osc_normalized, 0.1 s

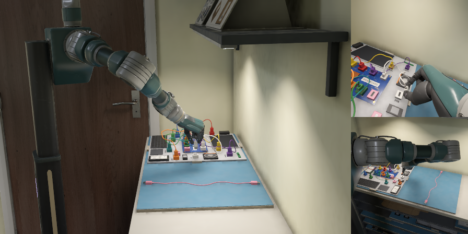R 471 -245 98, 19 30 -93, 92 -39 6, 4, tips 14 33 125, 16 59 127, 6 45 64, -10 43 56, -22 42 51. Camera -222 -1780 593, 36 91 -23, 93 -37 -3

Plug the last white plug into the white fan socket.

[-0.001, 0.006, -0.021, 0.000, 0.000, 0.000, 1.00, 0.000, 0.000, 0.000, 0.000, 0.000, 0.000, 0.000, 0.000, 0.000, 0.000, 0.000, 0.000, 0.000, 0.000, 0.000]
